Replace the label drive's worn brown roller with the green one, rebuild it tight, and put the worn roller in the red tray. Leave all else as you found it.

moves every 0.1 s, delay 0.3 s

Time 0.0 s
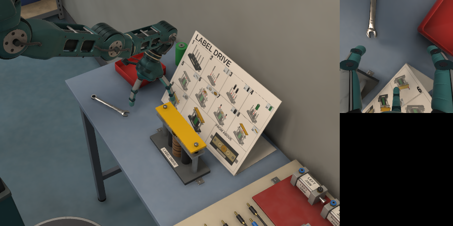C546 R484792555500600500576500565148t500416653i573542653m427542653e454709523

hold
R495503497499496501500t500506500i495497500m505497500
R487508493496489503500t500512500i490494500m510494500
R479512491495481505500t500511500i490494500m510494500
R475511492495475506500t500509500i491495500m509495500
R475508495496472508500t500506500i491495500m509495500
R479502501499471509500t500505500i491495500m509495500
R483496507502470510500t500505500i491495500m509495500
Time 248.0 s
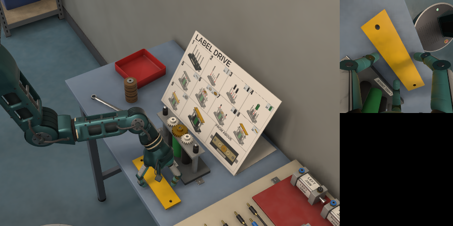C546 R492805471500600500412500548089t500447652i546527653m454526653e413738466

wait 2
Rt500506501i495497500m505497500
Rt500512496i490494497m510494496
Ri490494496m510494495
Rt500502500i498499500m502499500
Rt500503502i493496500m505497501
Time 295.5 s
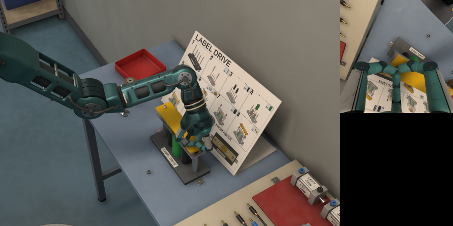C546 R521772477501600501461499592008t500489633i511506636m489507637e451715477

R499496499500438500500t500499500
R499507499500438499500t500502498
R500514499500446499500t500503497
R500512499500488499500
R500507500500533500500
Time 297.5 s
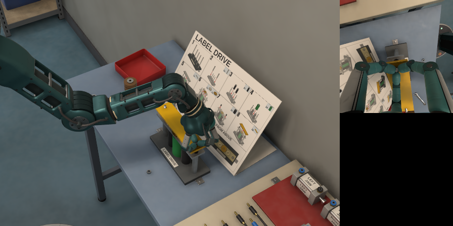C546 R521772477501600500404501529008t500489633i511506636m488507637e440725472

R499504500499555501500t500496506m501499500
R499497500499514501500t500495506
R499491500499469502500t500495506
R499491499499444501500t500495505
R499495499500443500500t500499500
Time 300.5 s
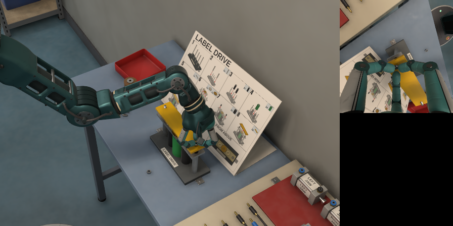C546 R521769477500600500413500548009t500487637i511507637m489506637e442724473

R500500500500473500500m495503500
R500501500500470500500
R500504500500476500500
R500511500500488500500
R500512500
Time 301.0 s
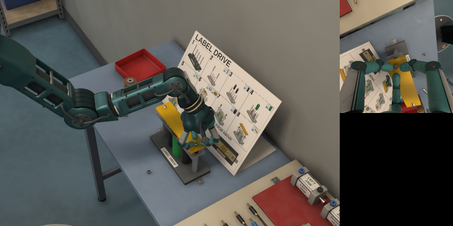C546 R521769477500600500403500523020t500482637i516509637m484509637e440726470

R500507500
R500502500
hold
hold
Ri500500499
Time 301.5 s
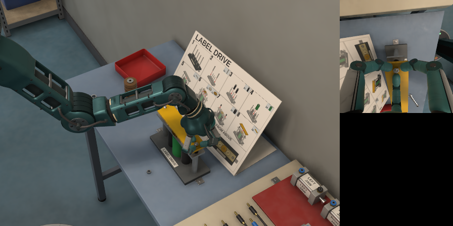C546 R521773477500600500400500507021t500481637i516509637m484509636e439727469

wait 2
Rt500505500i496498500m504498500
hold
Rm504498500
Rt500504500i496498500m504498500
Rt500499500i496498500m504498500
Rm499500500
Rt500502499i497498498m503498498
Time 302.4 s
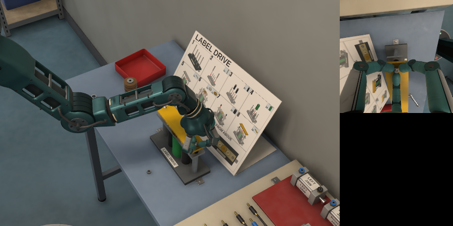C546 R521773477500600500400500507012t500486636i512507636m487507636e439727469

Rt500509495i491495493m509495493
Rt500513491i486492487m516491487
Rt500513491i484491486m517490486
R500501500500509500500t500512491
R500501500500527500500
R500501500500541500500
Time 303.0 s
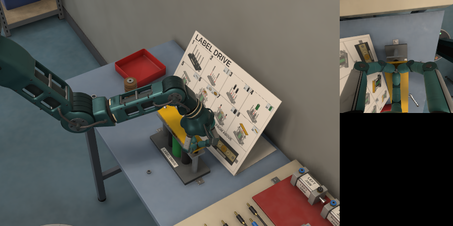C546 R521773477500600500400500507009t500487636i510506636m489507636e439727469

R500501500500546500500
R500501500500547500500
R500500500500546500500
R500500500500546501500
R501500500500547501500
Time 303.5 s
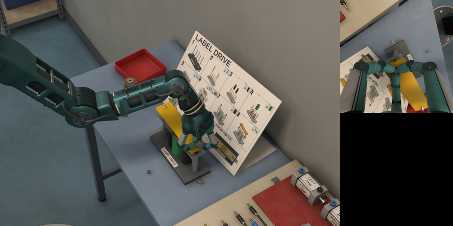C546 R521773477500600500421500561008t500487636i510506635m489506636e444723474

R500500499499547500500
R500500499499546500500
R500500499500536500500
R500500498500519500500
hold
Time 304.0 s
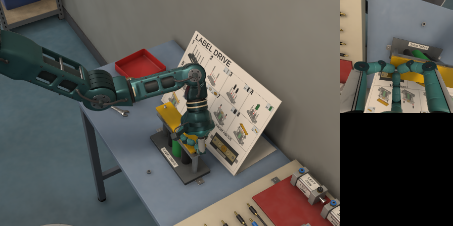C546 R521773478500600500492500600008t500487636i510506635m489506636e457709479

hold
R500500499t500509494i488494491m513493490
R500499499t500503498i496498497m505497497
Rt500499500i501500500m499500500
R500498499t500498500
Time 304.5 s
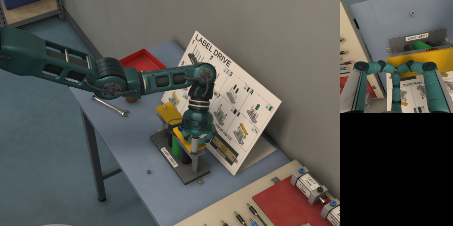C546 R521773478500600499517501599008t500487636i510506636m489507636e460705479

R500493499t500497500i502501500m498501500
R500489500t500497500i502501500m498501500
R501491500t500497500i503502500m497502500
Ri503502500
hold
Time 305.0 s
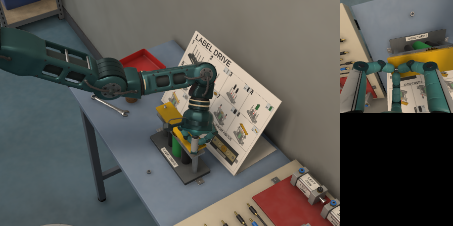C546 R521771477500600499517501599012t500485636i511506636m487507636e460705479

R500500501
Rt500499501
Ri501501501
hold
hold
hold
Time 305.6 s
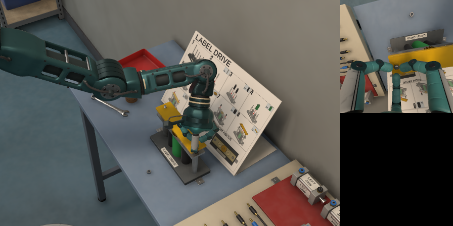C546 R521769477500600500517500599019t500482637i515509637m485509636e460706479

hold
R501500500
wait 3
R500500500500483500500t500499500i501501500m499500500
R500500501500466500500
R499500500500459500500
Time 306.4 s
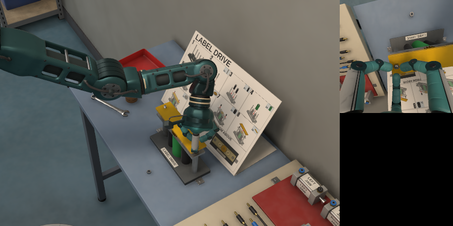C546 R521769477500600500517500599019t500482637i515509637m485509636e460705479

R499500500500459500500
R499504499500459500500
R500508500500461500500
R500509500500475500500
R500508500
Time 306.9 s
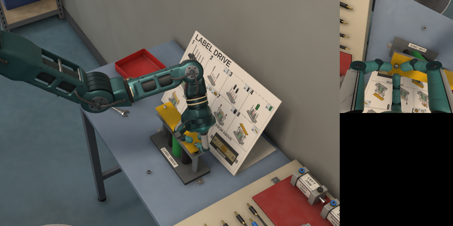C546 R521770477500600500451500587021t500481637i516509637m484509636e449718476

R500506500
R500502500500500499500
hold
hold
hold
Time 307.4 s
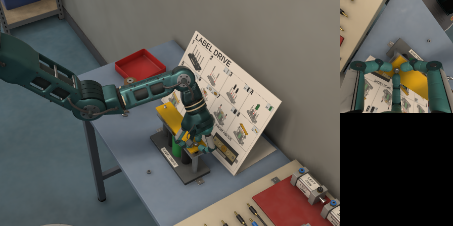C546 R521773477500600500433500574021t500481636i516509636m484509636e445721475

R500501500
Rt500503500i498499500m502499500
Rt500505500i496498500m504498500
Rt500505500
Rt500504500i496498500m504498500
Rt500504500i496498500m504498500
Rt500499500i496498500m504498500
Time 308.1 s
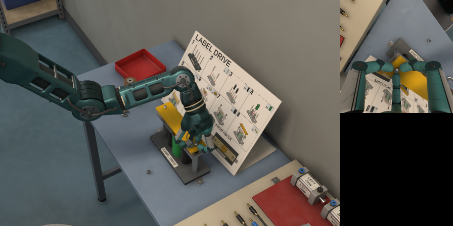C546 R521773477500600500433500574014t500485636i513508636m487508636e445721475

Rt500503497i495497496m505497496
Rt500508493i489493490m511493490
R500501500500503500500t500513490i484491485m516491485
R500501500500517500500t500512492
R500501500500532500500
R500501500500540500500
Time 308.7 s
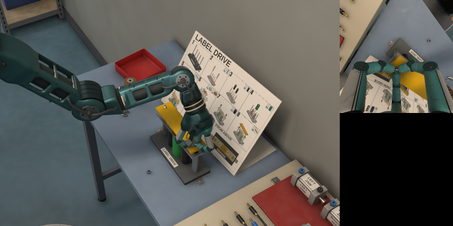C546 R521773477500600500434500575009t500487635i511506636m489506636e445721475

R500501500500542501500
R501501500500542501500
R500501499500540501500
R500501499500526500500
hold
